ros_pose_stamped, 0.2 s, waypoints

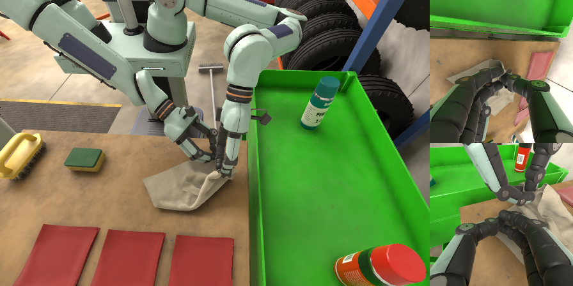R 527 397 829, 35 74 -57, 91 -42 0, 0, tips 0 -4 174, 15 4 177, -15 4 176. L 591 431 872, 49 -12 -86, 87 13 48, 0, tips 0 10 176, 15 -7 178, -15 -6 178. Camera 872 433 1345, -60 -6 -80, -8 100 -2
right_pose: {position: {x: 0.5273, y: 0.3971, z: 0.8288}, orientation: {x: -0.747, y: -0.476, z: -0.392, w: 0.248}}
right_gripper: {position: 0.0000}
right_thumb: {thumb_x: 0.0000, thumb_y: -0.0037, thumb_z: 0.1740}
right_index: {index_x: 0.0152, index_y: 0.0037, index_z: 0.1765}
right_middle: {middle_x: -0.0152, middle_y: 0.0036, middle_z: 0.1762}
left_pose: {position: {x: 0.5908, y: 0.4306, z: 0.8722}, orientation: {x: 0.650, y: 0.714, z: 0.123, w: 0.230}}
left_gripper: {position: 0.0000}
left_thumb: {thumb_x: 0.0000, thumb_y: 0.0097, thumb_z: 0.1761}
left_index: {index_x: 0.0152, index_y: -0.0069, index_z: 0.1776}
left_middle: {middle_x: -0.0152, middle_y: -0.0056, middle_z: 0.1777}

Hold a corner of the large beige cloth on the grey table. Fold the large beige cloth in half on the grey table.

right_pose: {position: {x: 0.5260, y: 0.3955, z: 0.8266}, orientation: {x: -0.748, y: -0.477, z: -0.388, w: 0.249}}
right_thumb: {thumb_x: 0.0000, thumb_y: 0.0187, thumb_z: 0.1603}
right_index: {index_x: 0.0152, index_y: -0.0148, index_z: 0.1663}
right_middle: {middle_x: -0.0152, middle_y: -0.0151, middle_z: 0.1668}
left_pose: {position: {x: 0.5910, y: 0.4308, z: 0.8719}, orientation: {x: 0.650, y: 0.714, z: 0.123, w: 0.231}}
left_thumb: {thumb_x: 0.0000, thumb_y: -0.0183, thumb_z: 0.1597}
left_index: {index_x: 0.0152, index_y: 0.0144, index_z: 0.1664}
left_middle: {middle_x: -0.0152, middle_y: 0.0164, middle_z: 0.1662}
